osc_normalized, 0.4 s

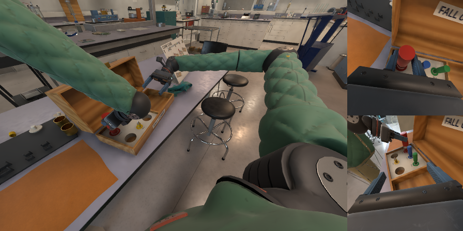R 673 -210 142, -41 84 -36, 90 43 0, 110. L 567 30 118, 61 53 -58, 65 -76 -1, 35. Base. Head -29 43. Camera 133 -45 465, 64 -35 -68, -48 -88 0

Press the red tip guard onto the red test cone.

[0.000, 0.000, 0.000, 0.000, 0.000, 0.000, -1.00, 0.001, 0.002, -0.053, 0.000, 0.000, 0.000, 0.54, 0.000, 0.000, 0.000, 0.000, 0.000]
